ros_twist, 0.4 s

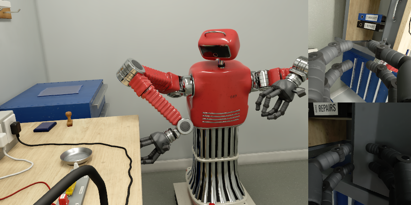R 489 -466 28, 15 -88 -45, 8 -45 89, 19, tips 18 -18 146, 18 17 146, -18 23 149, -18 -17 147. L 559 39 210, 16 -73 -67, 14 -65 74, 22, tips 18 19 147, 18 -19 147, -18 -19 146, -18 19 146. Camera 1552 -436 562, -96 5 -27, 7 100 -5

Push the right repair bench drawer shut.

right_twist: {linear: {x: 0.000, y: 0.156, z: 0.000}, angular: {x: 0.00, y: 0.00, z: 0.00}}
right_gripper: {position: 0.053}
right_thumb: {thumb_x: 0.000, thumb_y: -0.034, thumb_z: 0.000}
right_index: {index_x: 0.000, index_y: 0.036, index_z: 0.000}
right_middle: {middle_x: 0.000, middle_y: 0.015, middle_z: -0.006}
right_ring: {ring_x: 0.000, ring_y: -0.033, ring_z: 0.000}
left_twist: {linear: {x: 0.000, y: 0.000, z: 0.000}, angular: {x: 0.00, y: 0.00, z: 0.00}}
left_gripper: {position: 0.022}
left_thumb: {thumb_x: 0.000, thumb_y: 0.000, thumb_z: 0.000}
left_index: {index_x: 0.000, index_y: 0.000, index_z: 0.000}
left_middle: {middle_x: 0.000, middle_y: 0.000, middle_z: 0.000}
left_ring: {ring_x: 0.000, ring_y: 0.000, ring_z: 0.000}
